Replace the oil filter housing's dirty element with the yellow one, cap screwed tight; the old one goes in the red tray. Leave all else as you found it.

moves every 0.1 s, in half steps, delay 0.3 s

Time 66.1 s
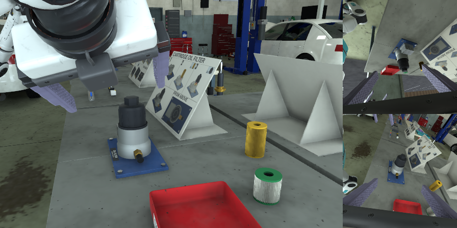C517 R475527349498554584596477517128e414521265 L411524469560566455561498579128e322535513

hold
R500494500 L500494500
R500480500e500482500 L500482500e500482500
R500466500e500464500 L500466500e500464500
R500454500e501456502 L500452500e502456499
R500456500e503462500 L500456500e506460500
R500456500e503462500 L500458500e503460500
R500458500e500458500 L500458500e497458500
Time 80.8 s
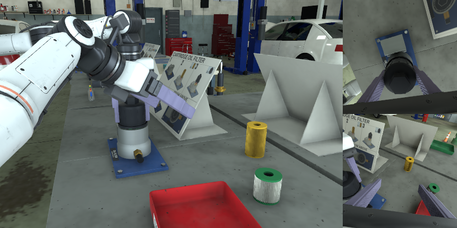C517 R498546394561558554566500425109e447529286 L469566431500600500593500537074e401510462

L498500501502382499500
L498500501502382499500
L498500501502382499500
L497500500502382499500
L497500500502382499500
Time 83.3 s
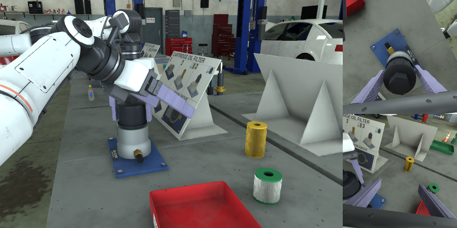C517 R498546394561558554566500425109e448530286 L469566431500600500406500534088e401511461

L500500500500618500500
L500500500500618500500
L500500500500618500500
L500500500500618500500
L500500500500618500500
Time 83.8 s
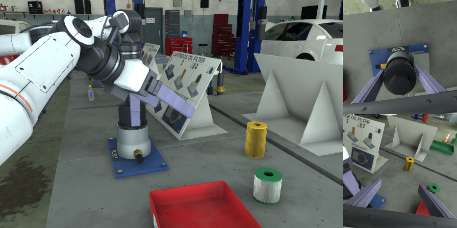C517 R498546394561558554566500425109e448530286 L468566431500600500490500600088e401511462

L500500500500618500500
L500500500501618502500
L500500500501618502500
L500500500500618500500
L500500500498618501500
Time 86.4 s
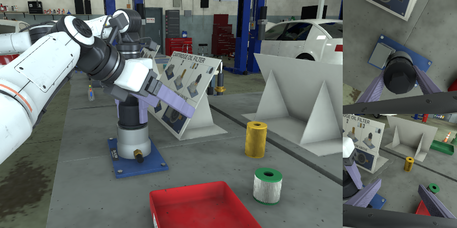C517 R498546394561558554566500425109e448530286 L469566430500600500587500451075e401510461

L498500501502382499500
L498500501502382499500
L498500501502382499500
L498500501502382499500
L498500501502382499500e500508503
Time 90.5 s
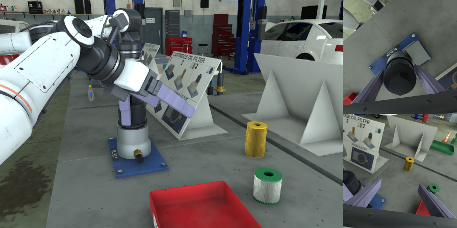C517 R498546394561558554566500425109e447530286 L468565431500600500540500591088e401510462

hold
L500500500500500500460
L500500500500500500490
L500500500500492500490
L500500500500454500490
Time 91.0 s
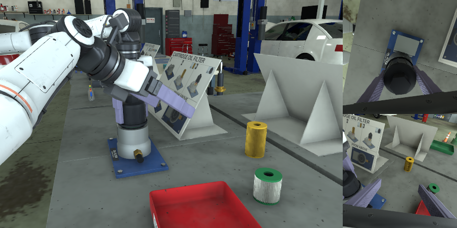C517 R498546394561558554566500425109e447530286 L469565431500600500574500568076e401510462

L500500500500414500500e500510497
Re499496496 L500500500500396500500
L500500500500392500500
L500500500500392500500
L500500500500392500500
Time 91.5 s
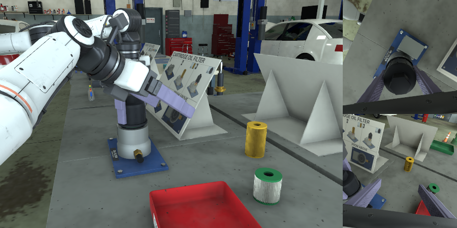C517 R498546394561558554566500425109e447530286 L469565431500600500538500593075e401511461

L500500500500392497500
L500500500502392499500
L500500500502392499500
L500500500502392499500
L500500500502394499500e498510501
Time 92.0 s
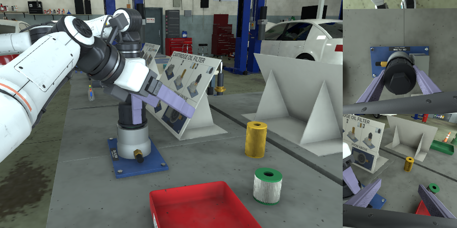C517 R498546394561558554566500425109e447530286 L469565431499600500440500580075e402511461

L500500500502400499500
L500500500502438499500
L498500501502478499500
hold
hold
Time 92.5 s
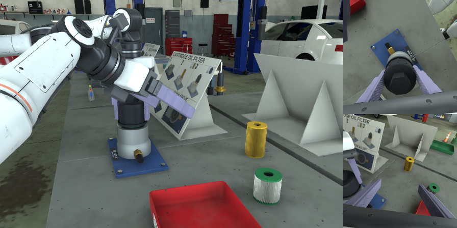C517 R498546394561558554566500425109e447530286 L469565431499600499400499497075e402512461

L500500500502466499500
L500500500502432499500
L498500501502420499500
L498498501502424499500
L500494500500452500500
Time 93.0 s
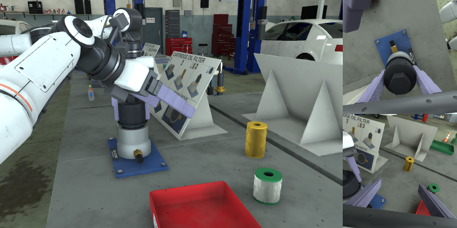C517 R498546394561558554566500425109e447530286 L469565431499600499403499475075e402512461

L500490500
L500490500500498500500
hold
hold
hold
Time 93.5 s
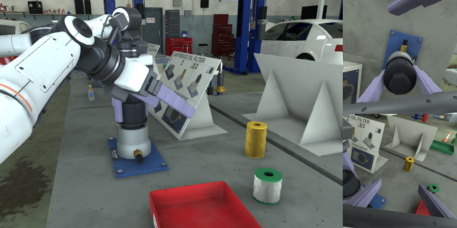C517 R498546394561558554566500425109e447530286 L469564431500600500423500436075e402512461

L500472500
L500442500
L499424498
L500422503502500499500e496444483
L504422520505500490500
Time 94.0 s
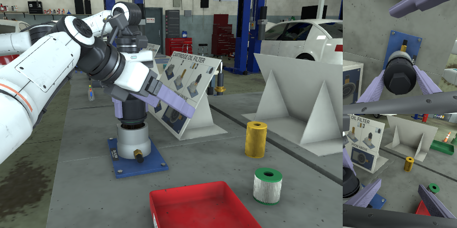C517 R498546394561558554566500425109e447530286 L469557431500600500423500436075e402508460

R495500504500498500497 L510428542507500481500
R477504520500492500500 L513446568508502469500
R456512538498486501500 L517464588510504460500
R438516551498482501500 L520474597513504454500
R428518557497478503492 L520476597513502454500
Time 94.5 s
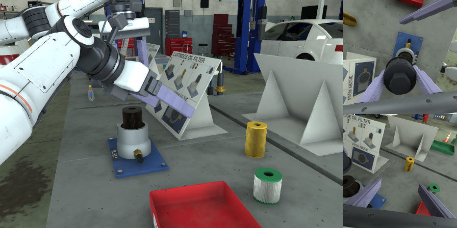C517 R496546395560558556568500427109e448530287 L471538439515599505424514437075e397497467

R425520559497476503500 L518474595515502456500
R426520561497476503496 L518472595515502456500
R426518558497476503500 L517474593516502457500
R429518556498478501500e515516545 L516474589515502459500
R443514544498482501500e513510536 L512476569511502467500
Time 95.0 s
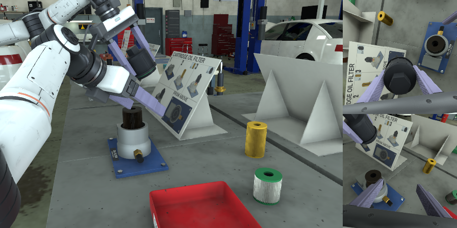C517 R477551411547560565582499442094e453536296 L476531466555582516437553443075e380501493

R459510532498486501500e509506529 L508484546509502477500
R479506515 L504492523505500488500
hold
R497500500
L500500500
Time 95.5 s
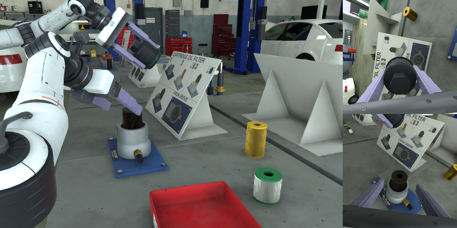C517 R464555421536562570589499455094e456539305 L479526482575563521454573450075e368507503

hold
hold
R511514519
R521530540
R525540547
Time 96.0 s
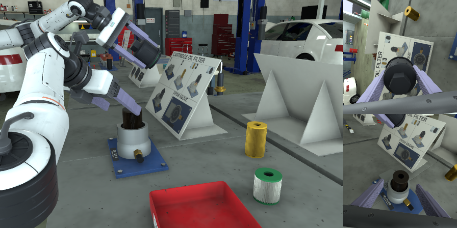C517 R464555422536562570589500455094e456539306 L479526482575562522454573450075e367507504

R522538544
R520534538
R516528531
R507518518
hold
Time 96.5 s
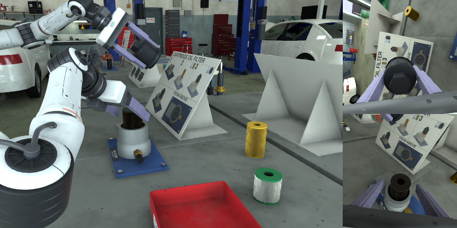C517 R470564433536562570589500455094e456545315 L479526482575562522454573450075e367507504

R500498500
R502498499500500500460
R502500499500500500460
R500500500500500500460
hold
R500500500500500500460
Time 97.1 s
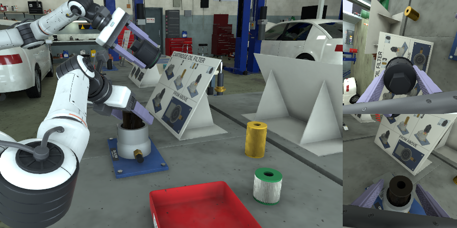C517 R471566435536562570589500455094e456546317 L479526482575562522454573450075e367507504

R500500500500500500460
R500500500500500500490
R500500500500500500490
R500500500500500500490
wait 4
R500468500
R500436500
R500418500
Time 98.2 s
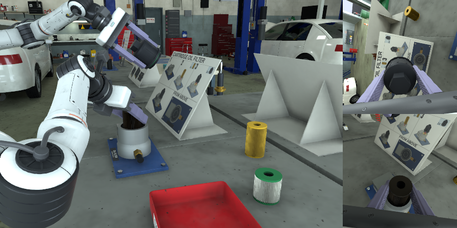C517 R471566435536562570589500455054e456546317 L479526482575562522454573450075e367507504

R503416495500502500500
R522430470500510500500e512458492
R543450442500520500500e504466465
R562480418500528500500e492484441
R570508406500532500500e482498426
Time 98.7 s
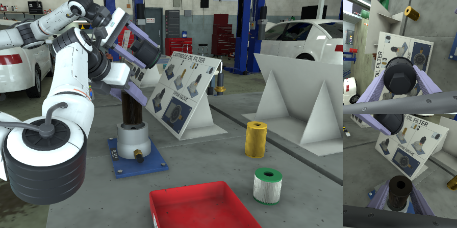C517 R472548434537562569588500453054e460536319 L479526482575562522454573450075e367507504

R573520401500534500500e476498423
R572520399500536500500e474494427
R566520396500536500500e470490428
R564522393500536500500 L500498500
R561524393500534500500
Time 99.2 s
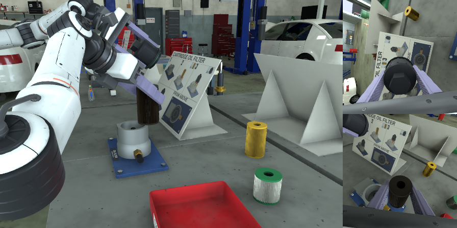C517 R489547410555562557572500431054e455534300 L480526482575562522454573450075e367507504

R557524391499534498500
R554524388497534500500
R551524388498534501500
R548524387500536500500
R544528394500534500500
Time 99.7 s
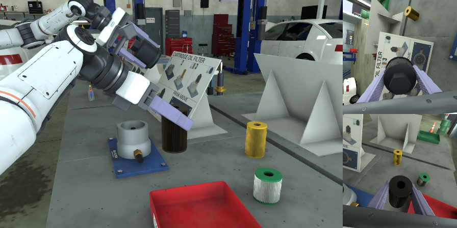C517 R505553380570561536546500411054e444530282 L480526482575562522454573450075e367507504

R530536427500522500500
R516542460499512498500
R505528485
R502508496
hold
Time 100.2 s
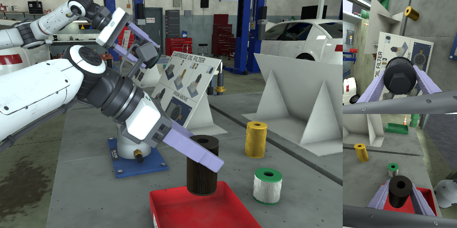C517 R516562354577561517521500402054e436525273 L480526482575562522454573450075e367507504

hold
hold
R497524500
R494546500
R494552500
R494546500
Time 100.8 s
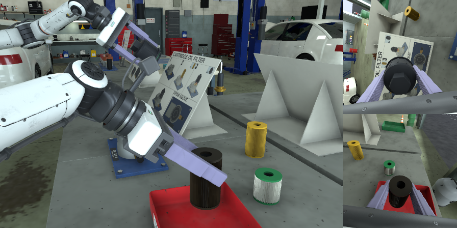C517 R516564353578561515519500402054e436525273 L480526482575562522454573450075e367507504

R496538498
R499528498500500503538
R500514500
R498504501500500500500
hold
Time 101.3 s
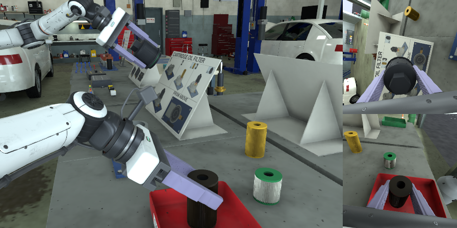C517 R515577353578561515519500402054e435528273 L480526482575562522454573450075e367507504

hold
hold
hold
hold
R485472497
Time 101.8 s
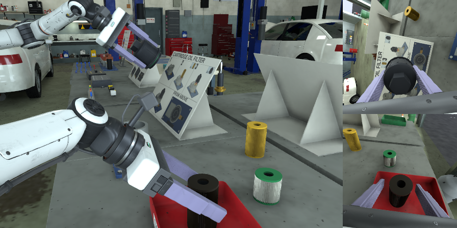C517 R515578353577562515519500402092e436528273 L480526482575562522454573450075e367507504

R468442493
R461426497
R466426513500496500500
R503448550500492497500e530518529
R540476584500488497500
R559492602500486497500
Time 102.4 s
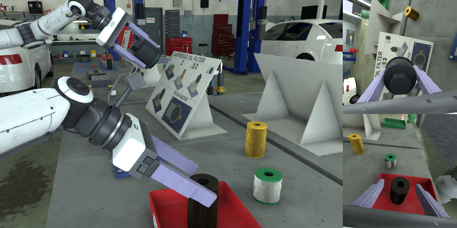C517 R508566353577561516520500402092e434522271 L479526482575562522454573450075e367507504

R560496604500486497500
R560498604502486496500
R562500603503484495500
R562500603503484495500e536518582
R562500603502486496500
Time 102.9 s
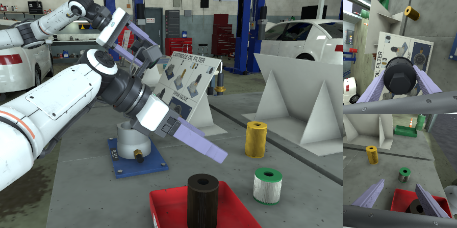C517 R519560374576560524530500405092e447534287 L480526482575562522454573450075e367507504

R562500603502486496500
R562502603502484496500
R562502600503484495500
R558504595503486495500
R541516570503490497500
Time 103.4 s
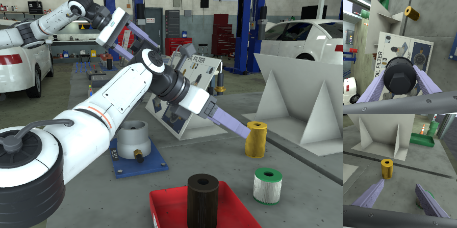C517 R538560404574557536544500410092e459540316 L480526482575562522454573450075e367507504

R525526542
R513520515
R505508503500500497500
hold
hold
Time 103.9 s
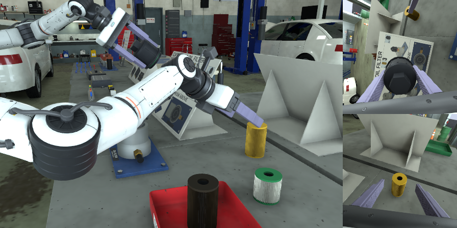C517 R549563423571556543552500415092e461539332 L480526482575562522454573450075e367507504

R519520510
R537542521
R546550529
R547546531
R543540529
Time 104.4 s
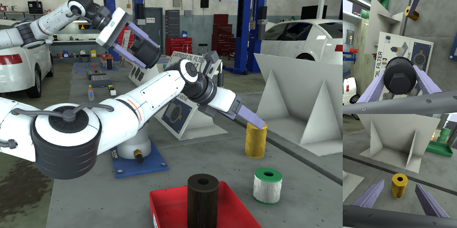C517 R553567425571555543552500415092e460540337 L479526482575562522454573450075e367507504

R535532523
R520516511
hold
hold
R500500500500500500460
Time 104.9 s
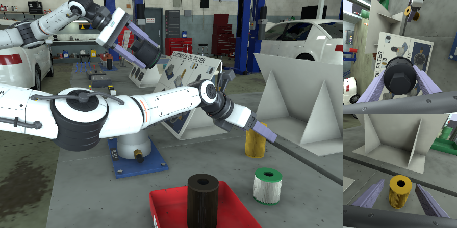C517 R564578432571555544552500415092e458537355 L480526482575562522454573450075e367507504

R500502500500500500460
R500500500500500500460
R500500500500500500460
R500500500500500500460
R500500500500500500490
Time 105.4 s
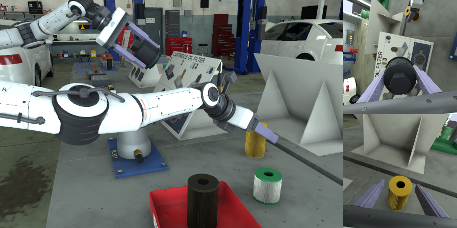C517 R564578432571555544552500415068e458537355 L480526482575562522454573450075e367507504

R500500500500500500490
R500500500500500500490
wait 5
R500468500
R496434501500498500500
R477414501500496500500
R455416499500492500500
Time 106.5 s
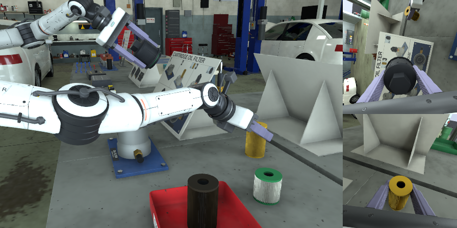C517 R564578432571555543552500415055e458536354 L480526482575562522454573450075e367507504

R426436500500486500500
R402458502501482502500
R389474503501480502500
R386482503500480500500
R386484503498480501500
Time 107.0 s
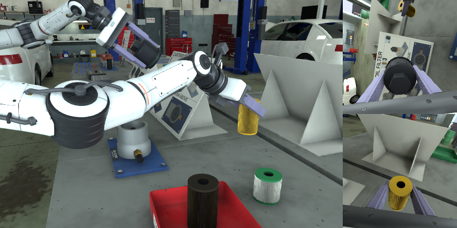C517 R551558432568555549559500419055e461535338 L480526482575562522454573450075e367507504

R385484504500480503500e498500452
R385484504500478503500
R385484504500478500500
R386484503500480500500
R389488503500480503500
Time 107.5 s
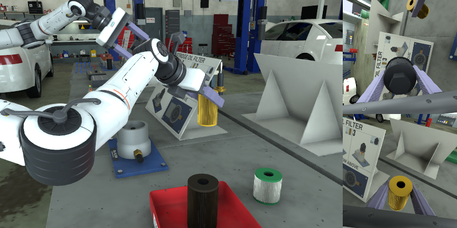C517 R524553433559554559571500429055e461538325 L480526482575562522454573450075e367507504

R392492503500480503500
R398494504500482500500
R400498504500482500500
R406500504498482501500
R428510502500488503500e499502493
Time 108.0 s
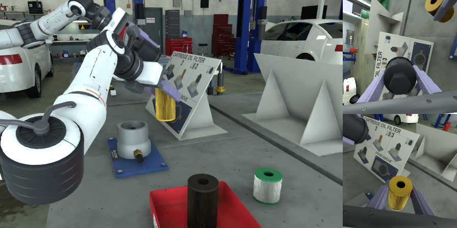C517 R493549434547554569583500444055e459539317 L480526482575562522454573450075e367507504

R452520502500492503500
R477514501500494500500
R493506501
hold
hold
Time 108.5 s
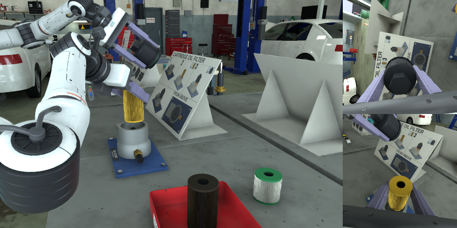C517 R471551435537555575589500455055e458540315 L480526482575562522454573450075e367507504

R501518502
R503536503
R501540504
R500536500
R500534500
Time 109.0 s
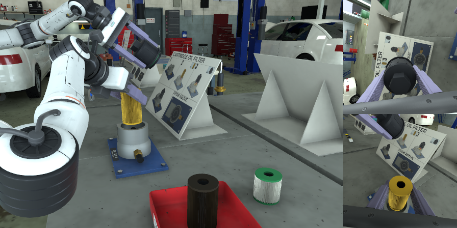C517 R471554435537555575590500456055e457542315 L480526482575562522454573450075e367507504

R500532500
R500528500
R500526500500500500537
R500516500
R499508498
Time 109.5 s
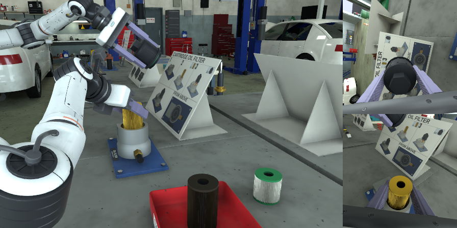C517 R471564436537555575590500456055e455547313 L480526482575562522454573450075e367507504

hold
R500500500
hold
hold
hold
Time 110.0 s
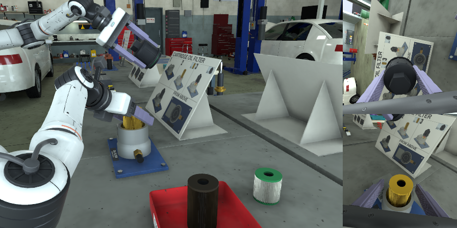C517 R471567436537555575590500456092e454548313 L480526482575562522454573450075e367507504

R489476478 L494510468503508516500
R482454452500502500500 L489520435506514534500
R497446429500510500500 L487524411506520547500
R522450418498518501500e495458439 L485528402505524551500
R554464412497526503500e489454435 L481528401503526553500
R579476408497534503500 L479526399500528552500
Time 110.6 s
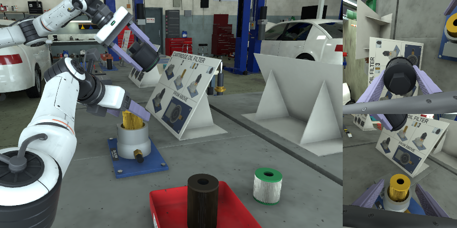C517 R469560429538555575589500454092e454546309 L478529473565574518439565456075e372504500

R588482409498536501500 L481524398496530551500
R583486413498534501500 L481526401495530549500
R566488430498528501500 L480530403492528546500
R548490451498520501500 L482536415493526541500
R526494475498512501500 L490548448495516525500
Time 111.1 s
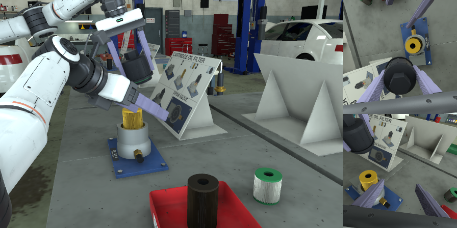C517 R488552402558557559571500429092e449534290 L472537443520598505404521481075e395496471

L497554481498506507500
L498536501
hold
R499500498
hold
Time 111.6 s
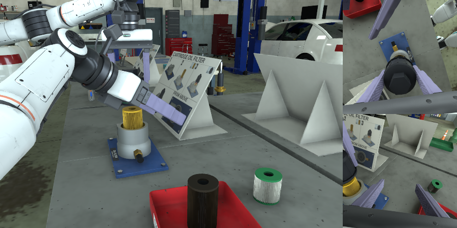C517 R495551395563558552564501423092e448533288 L469549431501600501400501494075e401500458

L501502502498500501500
L501520502
L500540500
L500550500
L500550500
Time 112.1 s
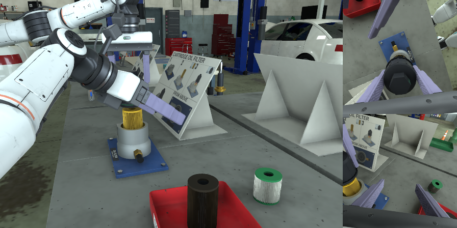C517 R495550395563558552564500423092e448533288 L469551431500600500400500493075e401501458

L500542500
L500532500
L500526500
L500522500
hold
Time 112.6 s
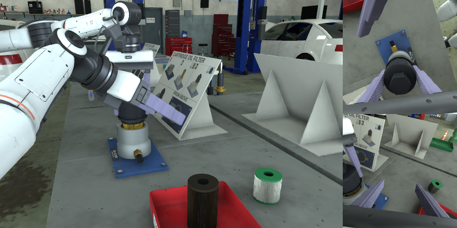C517 R495551395563558552564500423092e448533288 L469562431500600500400500493075e401507461

hold
hold
L501504502500548500500
L500506500500596500500
L500506500500614500500
L500504500500614500500
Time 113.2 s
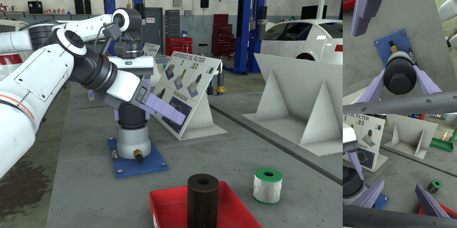C517 R494550395563558552564500423092e448533288 L469565431500600500400500493075e401509462

L500504500501614502500
L500504500501616502500
L500504500501616502500
L500504500501616502500
L500504500501616502500
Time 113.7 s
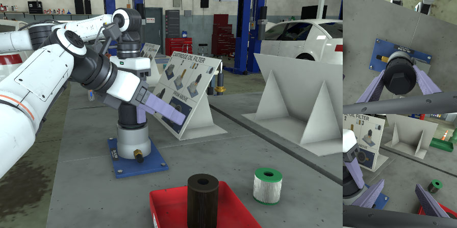C517 R494550395563558552564500423092e448533288 L469565431500600499440500580075e401509462

L500504500501614502500
L500504500501614502500
L500504500500616500500
L500504500500616500500
L500504500500616500500
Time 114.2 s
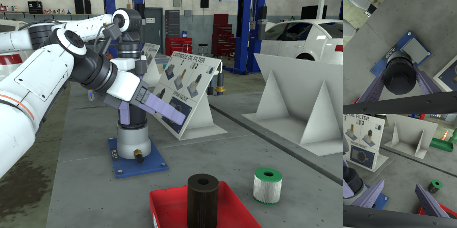C517 R494550395563558552564500423092e448533288 L469565431500600499552501585075e401508462

L500504500502614499500
L500504500502614499500
L500504500500616500500
L500504500500616500500
L500504500502616499500
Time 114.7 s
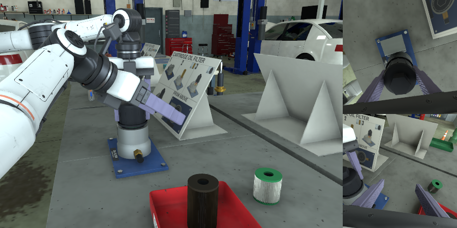C517 R495551395563558552564500423092e448533288 L469565431500600499600500494075e401508462

L500504500500616500500
L500504500500614500500
L500504500500606500513
L500504500500568500500
hold
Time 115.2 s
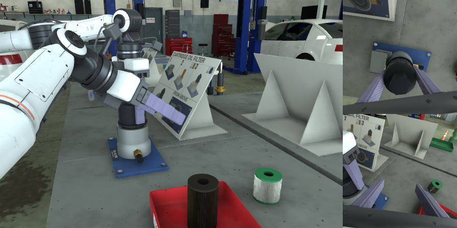C517 R494550395563558552564500423092e448533288 L469566431500600500541500409075e401508462

hold
L500500500502492499500
L500498500502452499500
L500498500500406500500
L500500500500386500500
